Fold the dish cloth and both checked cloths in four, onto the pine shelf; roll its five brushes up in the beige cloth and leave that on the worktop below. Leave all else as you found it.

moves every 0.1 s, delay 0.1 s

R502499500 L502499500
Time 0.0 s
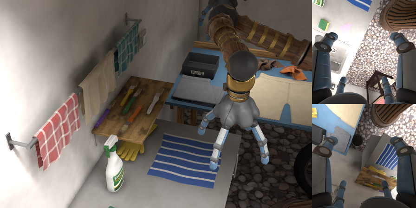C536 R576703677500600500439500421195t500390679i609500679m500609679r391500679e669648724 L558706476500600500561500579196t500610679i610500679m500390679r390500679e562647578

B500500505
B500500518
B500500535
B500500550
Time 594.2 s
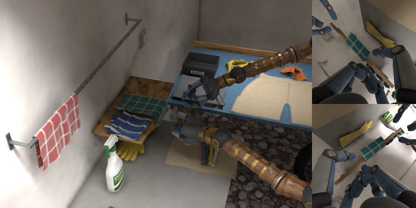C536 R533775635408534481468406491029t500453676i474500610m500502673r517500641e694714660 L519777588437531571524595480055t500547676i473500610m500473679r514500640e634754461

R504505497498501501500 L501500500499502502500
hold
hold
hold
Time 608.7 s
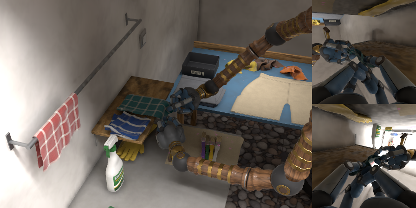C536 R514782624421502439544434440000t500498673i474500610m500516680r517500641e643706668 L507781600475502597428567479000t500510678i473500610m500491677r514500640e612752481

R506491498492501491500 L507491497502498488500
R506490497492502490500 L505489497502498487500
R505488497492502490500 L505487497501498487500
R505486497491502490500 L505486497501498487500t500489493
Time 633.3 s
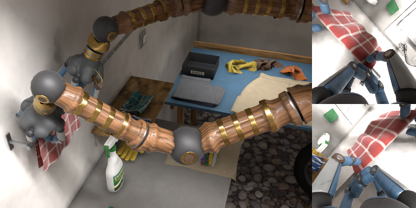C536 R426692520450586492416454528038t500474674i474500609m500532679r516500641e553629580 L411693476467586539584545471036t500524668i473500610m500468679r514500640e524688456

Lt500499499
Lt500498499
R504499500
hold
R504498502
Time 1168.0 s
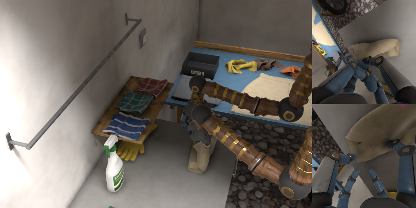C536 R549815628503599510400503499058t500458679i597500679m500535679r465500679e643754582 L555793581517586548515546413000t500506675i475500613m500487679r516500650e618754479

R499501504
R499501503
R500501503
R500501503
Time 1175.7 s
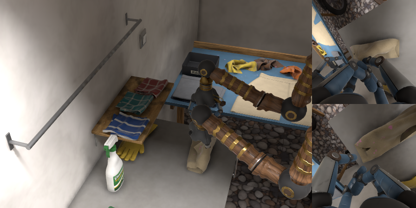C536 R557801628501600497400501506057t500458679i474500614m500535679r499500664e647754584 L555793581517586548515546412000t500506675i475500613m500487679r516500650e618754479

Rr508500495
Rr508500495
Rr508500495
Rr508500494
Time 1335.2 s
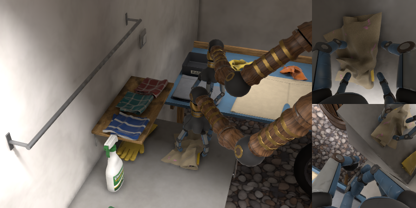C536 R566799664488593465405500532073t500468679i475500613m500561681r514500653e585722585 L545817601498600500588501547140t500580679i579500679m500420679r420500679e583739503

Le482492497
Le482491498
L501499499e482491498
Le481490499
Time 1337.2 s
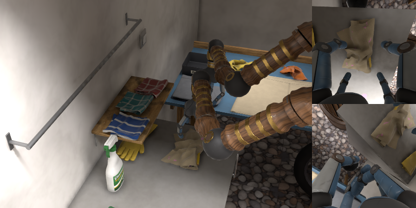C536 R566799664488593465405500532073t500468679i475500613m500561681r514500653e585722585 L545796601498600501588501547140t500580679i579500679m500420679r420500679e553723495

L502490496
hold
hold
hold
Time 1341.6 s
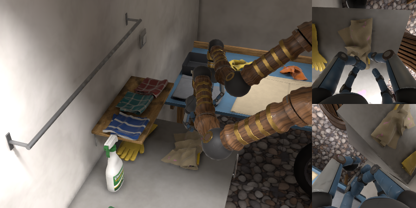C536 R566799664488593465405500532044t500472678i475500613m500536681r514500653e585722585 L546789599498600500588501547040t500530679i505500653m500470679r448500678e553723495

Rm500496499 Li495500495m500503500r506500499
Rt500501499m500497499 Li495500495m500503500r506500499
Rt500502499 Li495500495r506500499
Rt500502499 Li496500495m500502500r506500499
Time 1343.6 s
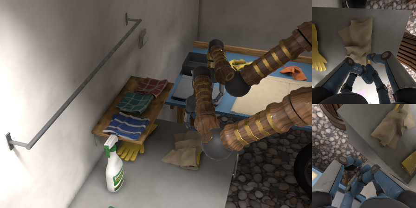C536 R566799664488593465405500532028t500479673i475500613m500527679r514500653e585722585 L546789599498600500588501547030t500525679i483500625m500475679r481500671e553723495

Rt500500499 Li497500496r506500497
Li497500496r505500498
Rt500501499 Li497500496r505500497
Li497500496r505500498
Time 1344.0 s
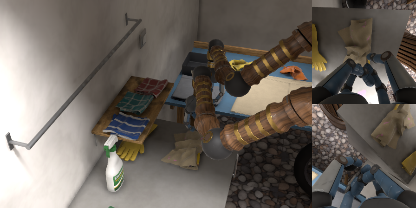C536 R566799664488593465405500532026t500479672i475500613m500525679r514500653e585722585 L546789599498600500588501547030t500525679i479500621m500475679r487500668e553723495

R500499498t500505497 L500499498i496500493r509500496
R498499494e497497497 L498500495501502500500r509500496
R496499489501499500500t500504497e497498491 L496501492501504500500r509500495
R494498485502499500500t500502497e499500486 L494503489501506500500r509500494
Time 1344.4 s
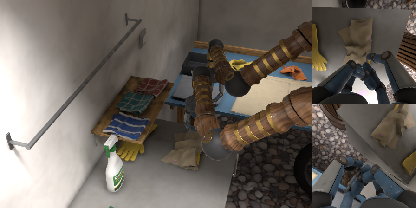C536 R565799663488593465405500532022t500483669i475500613m500525679r514500653e584722585 L546789599498600501589501546030t500525679i475500615m500475679r495500665e552723493

R493499483502499500500e500500484 L493503487502507500500r509500494
R492500481502498500500t500501499e500500483 L492504487502508500500r508500495
R491501481502498500500 L491506487502508501500r508500495
R490501480502498500500 L490506486502509501500t500498498r508500494
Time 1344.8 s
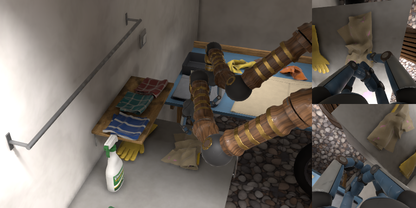C536 R562800656488594467405499530020t500486666i475500613m500525679r514500653e584722577 L542791594499600503593500537030t500525679i474500614m500475679r505500658e551724488

R489502479502498500500 L489507486502510500500t500496497r508500494
R488503478503498500500t500500501 L488508486502510500500t500496497r508500494e495498484
R487503478503498500500t500499501 L487509486503510500500t500497497
R485503478503498501500t500499502 L487509487503511500500t500498498
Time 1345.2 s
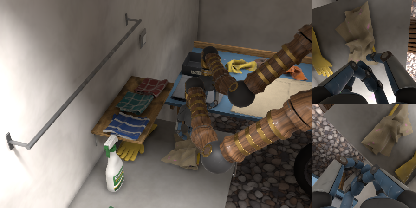C536 R557801649489595470404498528020t500486667i475500613m500525679r514500653e586723567 L538795589499600506597500524028t500522677i475500613m500475679r513500653e550725480

R485504479503498501500e501497481 L488510488503511500500
R486505480503498500500t500499502 L487510490503511501500
R485505480503498500500 L487510491502511501500
R485506481503498500500t500501498 L487511492502511500500
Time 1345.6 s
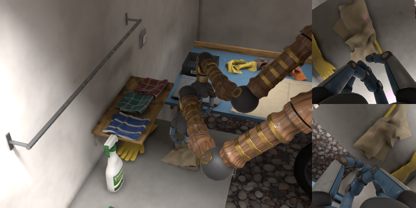C536 R549803639490596475403496524021t500485669i475500613m500525679r514500653e587722558 L531800584500599511600500505025t500520675i475500613m500475679r515500652e550725473

R485506483503497500500t500500498 L488512493503511500500
R485507485503496500500 L488512494503511500500e496496494
R485508486503497500500t500500498 L488512495503510500500e495495496
R486509488503497500500t500501498 L489511497503509501500
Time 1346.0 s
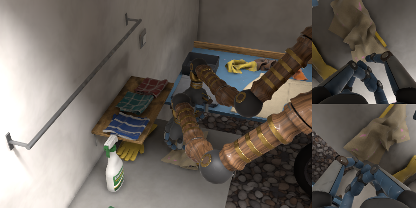C536 R543806632491597478402496520021t500485668i475500613m500525679r514500653e590723552 L526805581502599514600500490025t500520675i475500613m500475679r515500652e548724470

R487509489503497500500t500502498 L490511497503508501500
R488509491502497501500e499498498 L491510498502507500500
R489508493502498501500t500501499 L492509498502507500500
R490507494502499500500 L493507499502506500500
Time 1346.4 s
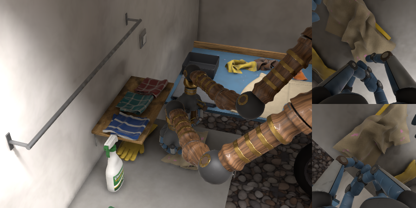C536 R536811627492598482401495515019t500486665i475500613m500525679r514500653e590722549 L520811580504598518597501475025t500520675i475500613m500475679r515500652e547723469

R492505495502499500500 L495506500502505501500
R497502496 L498503500
Rt500500501
R501499500
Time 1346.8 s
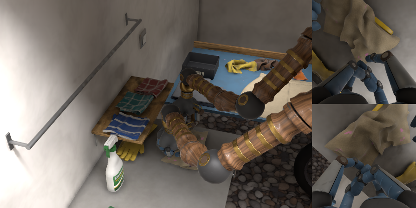C536 R532814625493598484401495513019t500487665i475500613m500525679r514500653e591722549 L517814580505598520595502468025t500520675i475500613m500475679r515500652e547723469

Rt500499501
Rt500499501
Rt500499501
R501500500t500499501
Rt500499501
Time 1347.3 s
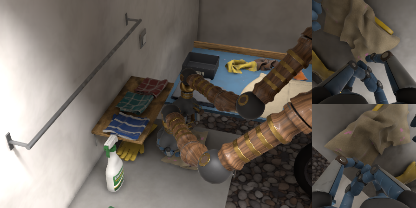C536 R532814625493598484401495513020t500486666i475500613m500525679r514500653e591722549 L517814580505598520595502468025t500520675i475500613m500475679r515500652e547723469

R502499501t500499502
hold
R501499500t500499502
Rt500500501
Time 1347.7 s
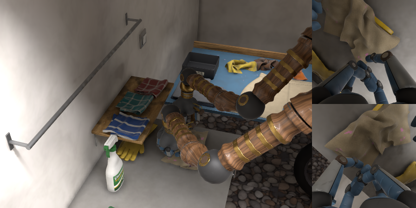C536 R532814625493598484401495513021t500484669i475500613m500525679r514500653e591723549 L517814580505598520595502468025t500520675i475500613m500475679r515500652e547723469

Rt500501498 Lm500494499
Rt500500498
Rt500500498
Rt500501498 Lm500493500
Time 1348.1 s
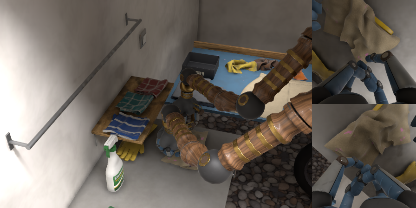C536 R532814625493598484401495513021t500485667i475500613m500525679r514500653e591723549 L517814580505598520595502468029t500520675i475500613m500471678r515500652e547723469

Rt500502497 Lm500493500
Rt500502498 Lm500494500
Lm500496501
hold
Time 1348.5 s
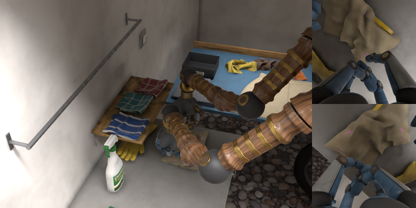C536 R532814625493598484401495513019t500486665i475500613m500525679r514500653e591723549 L517814580505598520595502468036t500520675i475500613m500465678r515500652e547723469

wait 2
Rm500506500
Rt500499501
Rm500506500
Rm500507500
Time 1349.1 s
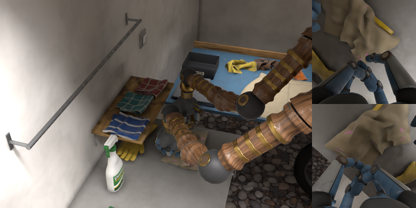C536 R532814625493598484401495513024t500486665i475500613m500530679r514500653e591723549 L517814580505598520595502468038t500520675i475500613m500463679r515500652e547723469

Rt500500501m500507500
Rt500500501
hold
Rt500499501
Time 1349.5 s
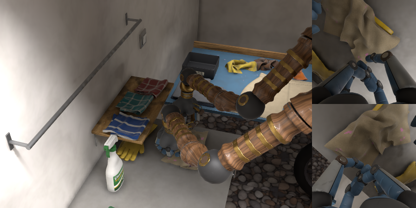C536 R532814625493598484401495513031t500486667i475500613m500537679r514500653e591723549 L517814580505598520595502468038t500520675i475500613m500463679r515500652e547723469

Rt500499502
hold
Rt500499502
hold
Rt500490502m500494501
hold
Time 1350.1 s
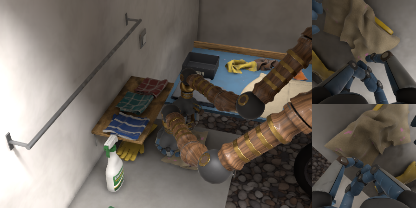C536 R532814625493598484401495513033t500484670i475500613m500537679r514500653e591723549 L517814580505598520595502468038t500520675i475500613m500463679r515500652e547723469

Rt500490502m500494501
Rt500494500m500493500
Rm500493499
Rt500499499
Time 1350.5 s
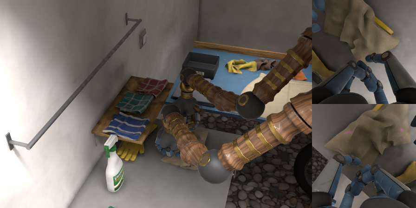C536 R532814625493598484401495513038t500473671i475500613m500531680r514500653e591723549 L517814580505598520595502468038t500520675i475500613m500463679r515500652e547723469

Rt500501498
Rt500502498
Rt500502498
Rt500502498
Rt500502498
Rt500502498
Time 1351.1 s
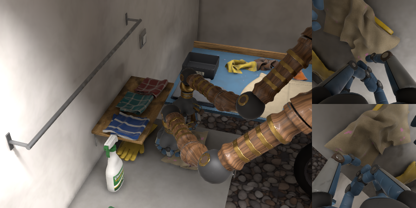C536 R532814625493598484401495513032t500474669i475500613m500526679r514500653e591723549 L517814580505598520595502468038t500520675i475500613m500463679r515500652e547723469

Rt500502498
R501499500500499500500t500502498
R501499500500498501500t500501498 L501500500
R501500499500496502500 L502501500
R501500499500494503500 L502502500500500501500
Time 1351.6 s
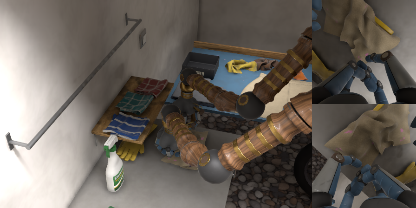C536 R532814625492598484401494511029t500477665i475500613m500526679r514500653e591723549 L517814580505598520595502468038t500520675i475500613m500463679r515500652e547723469

R502499499501494504500 L501503500
R501500499501493504500t500500501 L501503500500500501500
R501500499500492504500 L501503500501500501500
R500500500500492505500 L502503500501499502500
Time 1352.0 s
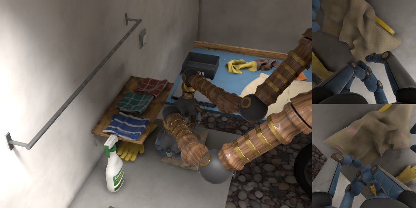C536 R532814625489598484401489502029t500477665i475500613m500526679r514500653e594725548 L517815580504598520595503468038t500520675i475500613m500463679r515500652e548724469

R500501500500491505500t500500501 L502504499
R501502499501491505500t500499502e503504503 L502504499500500502500
R500502499501491506500 L501504500501500502500
R500502500500490506500t500499502 L501504500
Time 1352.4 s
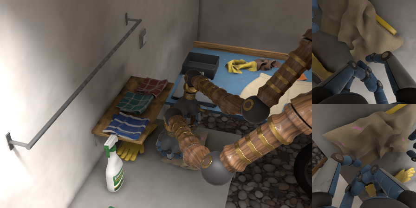C536 R531815624484597483403481487029t500477667i475500613m500525679r514500653e596727549 L517817580501598521595506469038t500520675i475500613m500463679r515500652e549725469

R500502500500490505500t500499502 L501504499500499501500
R500503500501491505500t500499502 L501503500500499502500
R500503500501491506500t500498502 L501504500501500502500
R500503501500491505500t500498503 L501504500501500502500e499499501
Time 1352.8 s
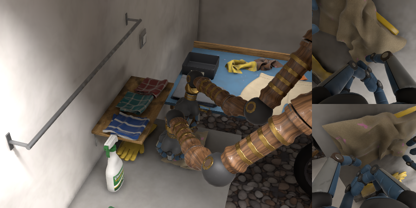C536 R530816624479596481408474472030t500475669i475500613m500525679r514500653e599730550 L517820580499597522595508470038t500520675i475500613m500463679r515500652e550726468

R500503501500492505500t500499501 L501503499
R500504500500495504500t500500498 L501501500500500501500
R501505500500497502500t500499499 L501501500
R501505500500497502500t500499499
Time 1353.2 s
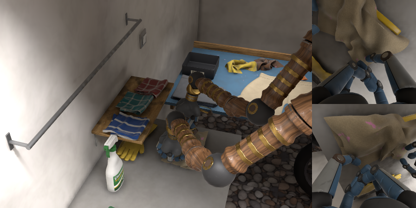C536 R529818625475594479413468463032t500474670i475500613m500525679r514500653e602733552 L517821581497597523595510470038t500520675i475500613m500463679r515500652e550726468

R501505500500497502500t500500498 L501501499500500501500
R501505500500498502500
R501505500500498501500t500501498e497499504 L501500500
R500505500500498501500t500502498 L501500500
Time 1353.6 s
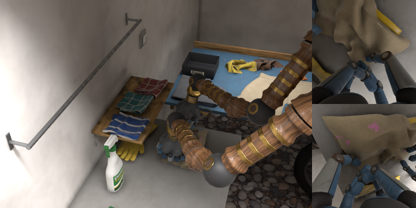C536 R529821625474594478415467459031t500475667i475500613m500525679r514500653e603734554 L517822580496597523595511470038t500520675i475500613m500463679r515500652e551726468

R500505500500498502500t500502498
R501504500t500502498 L502500500
Rt500501498 L502500500501500501500
hold
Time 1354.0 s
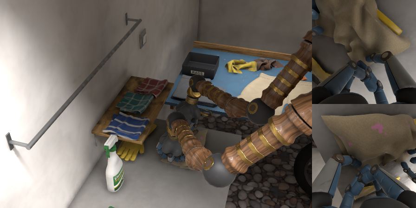C536 R529822625473594477417465457029t500477665i475500613m500525679r514500653e603734555 L517822581496597523595511470038t500520675i475500613m500463679r515500652e551726468

R501500499 L501499499
R501500499500499500500
hold
hold
